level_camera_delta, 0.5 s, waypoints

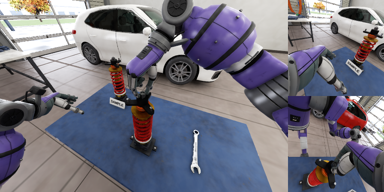R -5 196 248, 0 100 0, -87 0 -49, 8, tips 15 31 124, 15 64 125, 6 44 74, -10 40 66. L -307 316 311, 49 77 42, 66 -1 -75, 96, tips 15 12 123, 21 -105 124, 4 -106 126, -12 -107 122. Base. Camera 1267, 0 65 76, 100 0 0

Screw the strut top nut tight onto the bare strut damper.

R500500500500568500492t501508498i501489498m500500495r500500494 L500500500t499501500i500499499m500499500
